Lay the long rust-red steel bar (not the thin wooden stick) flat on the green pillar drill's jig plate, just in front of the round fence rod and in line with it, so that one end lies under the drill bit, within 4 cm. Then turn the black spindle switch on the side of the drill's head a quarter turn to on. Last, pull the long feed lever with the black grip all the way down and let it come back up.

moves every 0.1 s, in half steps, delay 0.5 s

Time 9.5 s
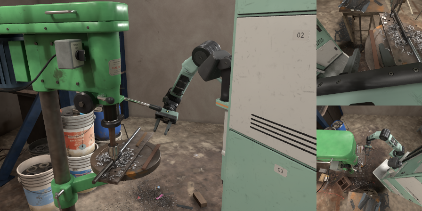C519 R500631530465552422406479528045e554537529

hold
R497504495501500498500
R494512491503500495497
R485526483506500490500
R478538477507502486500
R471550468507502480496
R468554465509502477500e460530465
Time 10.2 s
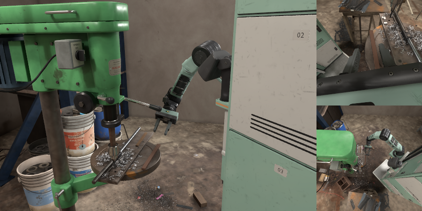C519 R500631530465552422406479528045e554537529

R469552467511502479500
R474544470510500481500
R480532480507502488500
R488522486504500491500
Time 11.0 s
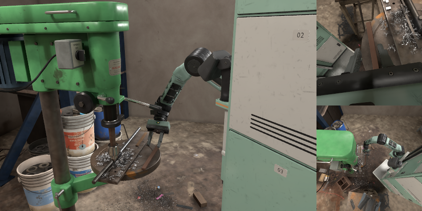C519 R491646521477565427404497528040e543545521

R502514500
R501524498
R500530498
R500526500
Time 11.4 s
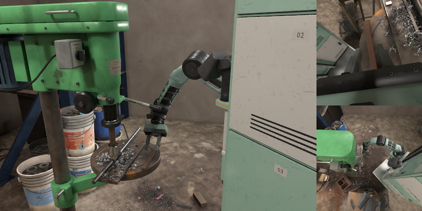C519 R489649519479567428404500528040e541547519

R500518500
hold
hold
hold
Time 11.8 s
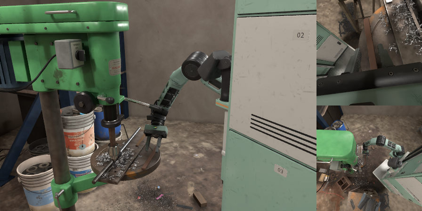C519 R489652519479567428404500528040e540549520

R502500500500500500460
hold
hold
R500498498
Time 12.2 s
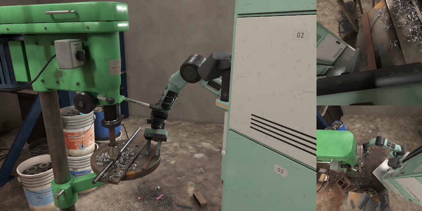C519 R489656519479567428404500528040e539552521

hold
hold
hold
hold
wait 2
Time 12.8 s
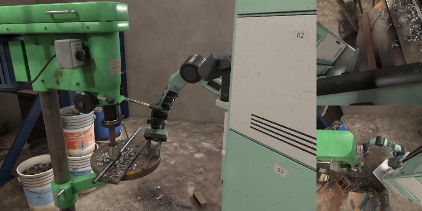C519 R489656519479567428404500528040e539552521

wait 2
R500492498
R495486497502502500500
R484476496502506501500
R476472494500510502500
R463474493500514500500
R455482493500516500500
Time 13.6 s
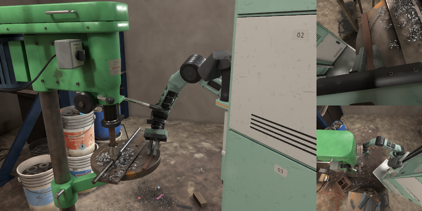C519 R489656519479567428404500528018e539552521

R459488494500516500500
R472494495500512500500
R479496499
R482500501
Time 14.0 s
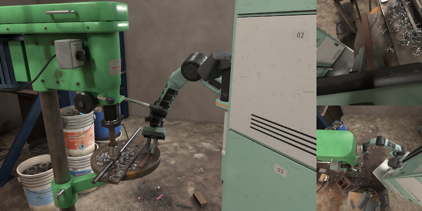C519 R486653519476567430405500533018e540549520

R488502503
R496504501
R500504500
R500504500
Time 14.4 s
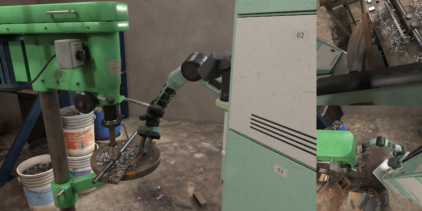C519 R479651518470568433409500541018e540549518

R496500501
R492498502
R485496504
R477496506
